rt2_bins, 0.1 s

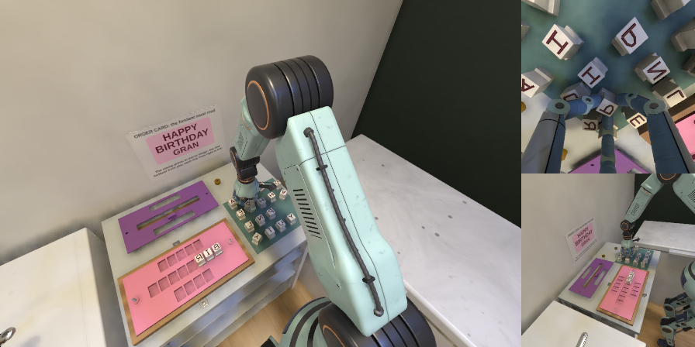R 462 -70 854, 0 0 -100, -31 95 0, 25, tips 0 -20 146, 18 9 146, -18 10 146. Base. Camera 37 165 1544, 56 -39 -73, -57 -82 0

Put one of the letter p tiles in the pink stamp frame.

0 128 128 129 128 128 128 239 128 128 128 128 128 128 128 128 128 128 128 128
